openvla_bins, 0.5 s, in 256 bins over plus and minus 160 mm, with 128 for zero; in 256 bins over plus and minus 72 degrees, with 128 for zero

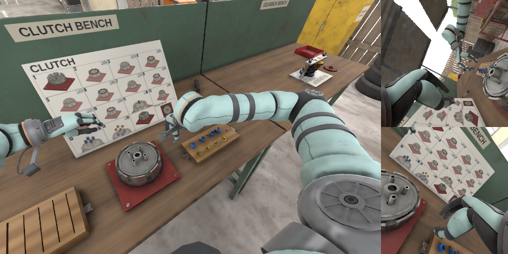R -59 29 551, -7 70 71, -44 -66 61, 26, tips 13 21 104, 20 60 105, 5 59 105. L -276 -1 481, 38 9 92, -74 62 25, 5, tips 13 -27 105, 13 -52 106, 6 -37 62. Base. Head -29 41. Camera 550, 5 -70 -71

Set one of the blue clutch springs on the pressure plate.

178 138 178 128 139 137 89 128 128 128 128 128 128 128 128 128 128 128 128 128 128 128 16 128 128 128 128 128 128 128 128 128 128 128 128 128 128
